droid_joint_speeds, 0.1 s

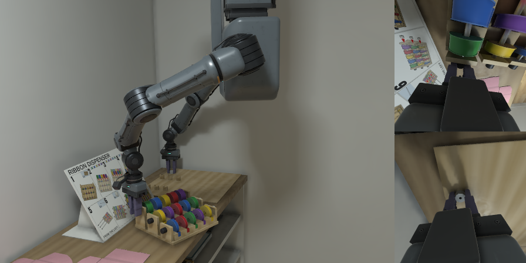R joints 26 44 22 8 -36 -47 90, 321 -702 23, 0 0 -100, -97 26 0, 24. L joints 68 4 -115 70 -58 -12 21, 426 14 85, 0 0 -100, -69 72 0, 19. Torso joints 762. Base. Camera 205 1434 677, -2 -98 -20, -100 2 -3

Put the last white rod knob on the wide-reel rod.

[-0.76, 0.15, -0.15, 1.14, -1.28, 0.31, 1.55, 1.00, -0.01, 0.01, -0.01, -0.01, 0.01, 0.00, -0.01, 1.00, 0.006, 0.000, 0.000, 0.00]
